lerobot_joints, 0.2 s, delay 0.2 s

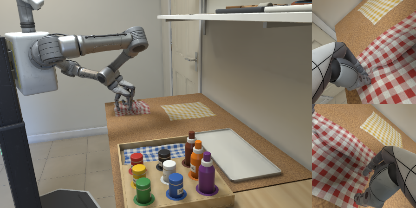R joints 91 32 -106 113 -126 79 -45, 493 -67 39, -7 3 -100, 91 -42 -8, 29, tips 14 20 134, 16 83 136, 7 47 80, -11 44 71. L joints 45 42 -66 111 29 -64 54, 620 95 24, -2 1 -100, -91 42 2, 0, tips 18 -47 134, 17 -60 137, 7 -48 68, -11 -47 60. Torso joints 734. Base. Camera -192 -1450 568, 52 79 -32, 82 -56 -4
{"right_j1.pos": 90.6, "right_j2.pos": 31.5, "right_j3.pos": -106.3, "right_j4.pos": 112.6, "right_j5.pos": -125.9, "right_j6.pos": 79.5, "right_j7.pos": -44.8, "right_grip.pos": 28, "right_thumb_x.pos": 13.6, "right_thumb_y.pos": 20.0, "right_thumb_z.pos": 134.1, "right_index_x.pos": 16.2, "right_index_y.pos": 82.7, "right_index_z.pos": 135.6, "right_middle_x.pos": 6.8, "right_middle_y.pos": 46.9, "right_middle_z.pos": 80.3, "right_ring_x.pos": -11.0, "right_ring_y.pos": 43.6, "right_ring_z.pos": 71.4, "left_j1.pos": 44.8, "left_j2.pos": 42.5, "left_j3.pos": -65.8, "left_j4.pos": 110.6, "left_j5.pos": 28.6, "left_j6.pos": -64.5, "left_j7.pos": 54.3, "left_grip.pos": 0, "left_thumb_x.pos": 18.0, "left_thumb_y.pos": -47.3, "left_thumb_z.pos": 134.5, "left_index_x.pos": 17.2, "left_index_y.pos": -60.2, "left_index_z.pos": 136.8, "left_middle_x.pos": 7.0, "left_middle_y.pos": -48.5, "left_middle_z.pos": 67.8, "left_ring_x.pos": -10.7, "left_ring_y.pos": -47.0, "left_ring_z.pos": 60.2, "t1.pos": 733.8, "forward.pos": 0.0, "left.pos": 0.0, "turn_left.pos": 0.0}

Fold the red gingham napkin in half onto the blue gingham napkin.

{"right_j1.pos": 90.3, "right_j2.pos": 30.0, "right_j3.pos": -106.3, "right_j4.pos": 113.3, "right_j5.pos": -126.2, "right_j6.pos": 81.1, "right_j7.pos": -43.0, "right_grip.pos": 33, "right_thumb_x.pos": 12.7, "right_thumb_y.pos": 15.4, "right_thumb_z.pos": 134.0, "right_index_x.pos": 16.2, "right_index_y.pos": 85.5, "right_index_z.pos": 135.6, "right_middle_x.pos": 6.8, "right_middle_y.pos": 47.0, "right_middle_z.pos": 80.6, "right_ring_x.pos": -11.5, "right_ring_y.pos": 43.6, "right_ring_z.pos": 71.6, "left_j1.pos": 44.8, "left_j2.pos": 42.4, "left_j3.pos": -65.8, "left_j4.pos": 110.6, "left_j5.pos": 28.6, "left_j6.pos": -64.5, "left_j7.pos": 54.3, "left_grip.pos": 0, "left_thumb_x.pos": 22.1, "left_thumb_y.pos": -79.8, "left_thumb_z.pos": 117.7, "left_index_x.pos": 24.8, "left_index_y.pos": -23.7, "left_index_z.pos": 118.2, "left_middle_x.pos": 7.0, "left_middle_y.pos": -47.7, "left_middle_z.pos": 68.2, "left_ring_x.pos": -10.7, "left_ring_y.pos": -46.3, "left_ring_z.pos": 60.5, "t1.pos": 733.8, "forward.pos": -0.1, "left.pos": 0.1, "turn_left.pos": 0.0}
